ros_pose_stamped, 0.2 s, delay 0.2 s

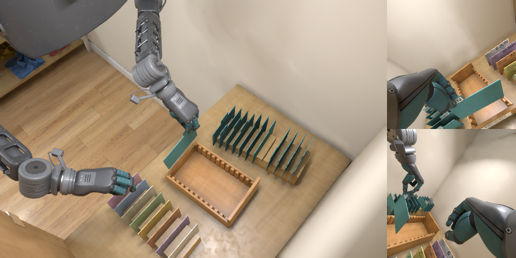R 331 -177 300, 36 35 -86, 61 61 50, 10, tips 15 34 124, 24 59 125, 6 59 126, -10 40 66. L 293 85 244, 7 8 -99, -99 -12 -8, 0, tips 15 -40 124, 23 -53 126, 7 -53 125, -10 -42 56. Base. Camera 693 -222 1063, -40 33 -86, 71 70 -7
right_pose: {position: {x: 0.3314, y: -0.1773, z: 0.3001}, orientation: {x: 0.371, y: 0.892, z: 0.239, w: 0.101}}
right_gripper: {position: 0.0096}
right_thumb: {thumb_x: 0.0151, thumb_y: 0.0342, thumb_z: 0.1244}
right_index: {index_x: 0.0237, index_y: 0.0587, index_z: 0.1252}
right_middle: {middle_x: 0.0059, middle_y: 0.0588, middle_z: 0.1256}
right_ring: {ring_x: -0.0101, ring_y: 0.0402, ring_z: 0.0663}
left_pose: {position: {x: 0.2934, y: 0.0847, z: 0.2441}, orientation: {x: -0.748, y: 0.662, z: -0.001, w: 0.052}}
left_gripper: {position: 0.0000}
left_thumb: {thumb_x: 0.0147, thumb_y: -0.0397, thumb_z: 0.1238}
left_index: {index_x: 0.0235, index_y: -0.0525, index_z: 0.1257}
left_middle: {middle_x: 0.0066, middle_y: -0.0534, middle_z: 0.1248}
left_ring: {ring_x: -0.0098, ring_y: -0.0421, ring_z: 0.0560}
base: {forward: 0.0000, left: 0.0000, turn_left: 0.000}

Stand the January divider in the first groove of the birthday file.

right_pose: {position: {x: 0.3315, y: -0.1775, z: 0.3002}, orientation: {x: 0.371, y: 0.892, z: 0.239, w: 0.101}}
right_gripper: {position: 0.0094}
right_thumb: {thumb_x: 0.0151, thumb_y: 0.0347, thumb_z: 0.1240}
right_index: {index_x: 0.0237, index_y: 0.0592, index_z: 0.1249}
right_middle: {middle_x: 0.0059, middle_y: 0.0583, middle_z: 0.1251}
right_ring: {ring_x: -0.0102, ring_y: 0.0399, ring_z: 0.0666}
left_pose: {position: {x: 0.2939, y: 0.0861, z: 0.1963}, orientation: {x: -0.751, y: 0.658, z: -0.005, w: 0.057}}
left_thumb: {thumb_x: 0.0163, thumb_y: -0.0498, thumb_z: 0.1200}
left_index: {index_x: 0.0222, index_y: -0.0471, index_z: 0.1233}
left_middle: {middle_x: 0.0062, middle_y: -0.0498, middle_z: 0.1230}
left_ring: {ring_x: -0.0098, ring_y: -0.0418, ring_z: 0.0567}
base: {forward: -0.0002, left: 0.0000, turn_left: 0.000}
